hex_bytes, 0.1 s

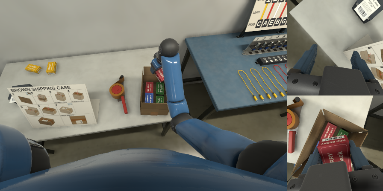R 79 577 491, -9 93 34, 83 -12 54, 62. L -795 605 189, -30 91 28, 67 0 74, 81. Base. Head 0 61. Camera 1654, 0 88 48, 100 0 0

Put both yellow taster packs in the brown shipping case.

80080080080080080081F80080080080080080023C80A937764800800
